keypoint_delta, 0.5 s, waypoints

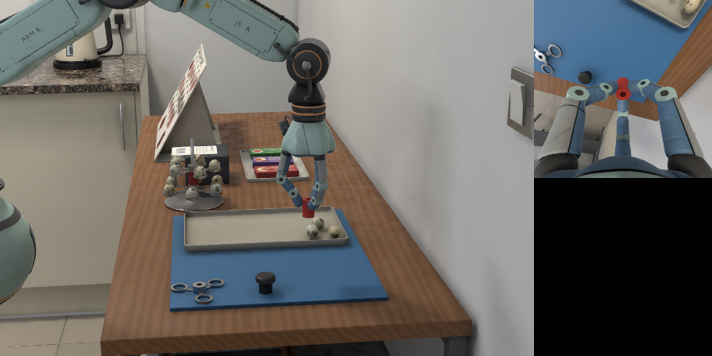R 70 485 1408, 0 100 -1, 100 0 -6, 16, tips 0 -16 146, 14 8 146, -14 8 146. Base. Camera 637, 0 30 95, 100 1 0

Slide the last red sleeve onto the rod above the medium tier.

R416439646512499493482499507t500509496i488492493m512494494 B500500500
